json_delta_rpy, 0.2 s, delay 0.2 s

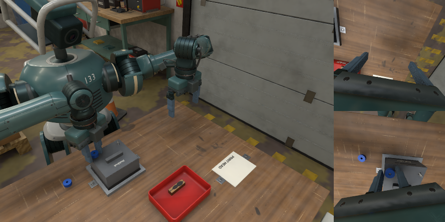R 316 -4 77, 0 0 -100, -53 85 0, 33. L 304 323 135, 0 1 -100, -25 97 1, 110. Base. Camera 843 -44 586, -71 39 -59, 49 87 0

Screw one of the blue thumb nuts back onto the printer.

{"right": {"rotation": {"roll": 0.0, "pitch": -0.2, "yaw": 11.2}, "grip": 0.16}}
